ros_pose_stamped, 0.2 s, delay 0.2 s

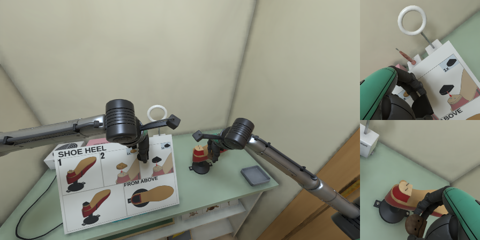R 431 -215 1048, 1 0 -100, 98 -19 1, 31, tips 16 24 124, 23 71 125, 6 71 125, -10 40 58, -21 40 52. L 417 50 1116, 0 1 -100, -100 -7 0, 31, tips 16 -24 124, 23 -70 125, 5 -70 125, -10 -43 56, -22 -42 51. Base. Camera 107 -16 1425, 85 -15 -51, -18 -98 1
right_pose: {position: {x: 0.4308, y: -0.2147, z: 1.0483}, orientation: {x: 0.773, y: 0.635, z: 0.005, w: 0.005}}
right_gripper: {position: 0.0314}
right_thumb: {thumb_x: 0.0155, thumb_y: 0.0243, thumb_z: 0.1242}
right_index: {index_x: 0.0234, index_y: 0.0706, index_z: 0.1252}
right_middle: {middle_x: 0.0064, middle_y: 0.0707, middle_z: 0.1252}
right_ring: {ring_x: -0.0095, ring_y: 0.0404, ring_z: 0.0576}
right_little: {little_x: -0.0212, little_y: 0.0399, little_z: 0.0523}
left_pose: {position: {x: 0.4169, y: 0.0497, z: 1.1159}, orientation: {x: -0.731, y: 0.683, z: 0.001, w: 0.003}}
left_gripper: {position: 0.0314}
left_thumb: {thumb_x: 0.0159, thumb_y: -0.0238, thumb_z: 0.1242}
left_index: {index_x: 0.0235, index_y: -0.0703, index_z: 0.1251}
left_middle: {middle_x: 0.0055, middle_y: -0.0702, middle_z: 0.1250}
left_ring: {ring_x: -0.0102, ring_y: -0.0431, ring_z: 0.0558}
left_little: {little_x: -0.0220, little_y: -0.0421, little_z: 0.0508}
base: {forward: 0.0000, left: 0.0000, turn_left: 0.000}

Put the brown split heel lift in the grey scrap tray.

right_pose: {position: {x: 0.4109, y: -0.2991, z: 1.0150}, orientation: {x: 0.856, y: 0.516, z: 0.000, w: 0.003}}
right_gripper: {position: 0.0169}
right_thumb: {thumb_x: 0.0162, thumb_y: 0.0338, thumb_z: 0.1226}
right_index: {index_x: 0.0228, index_y: 0.0654, index_z: 0.1243}
right_middle: {middle_x: 0.0062, middle_y: 0.0654, middle_z: 0.1233}
right_ring: {ring_x: -0.0105, ring_y: 0.0414, ring_z: 0.0566}
right_little: {little_x: -0.0212, little_y: 0.0409, little_z: 0.0513}
left_pose: {position: {x: 0.4173, y: 0.0495, z: 1.1158}, orientation: {x: -0.731, y: 0.682, z: 0.002, w: 0.003}}
left_gripper: {position: 0.0160}
left_thumb: {thumb_x: 0.0171, thumb_y: -0.0356, thumb_z: 0.1214}
left_index: {index_x: 0.0229, index_y: -0.0633, index_z: 0.1239}
left_middle: {middle_x: 0.0061, middle_y: -0.0646, middle_z: 0.1232}
left_ring: {ring_x: -0.0103, ring_y: -0.0433, ring_z: 0.0558}
left_little: {little_x: -0.0215, little_y: -0.0417, little_z: 0.0512}
base: {forward: 0.0001, left: 0.0000, turn_left: 0.000}
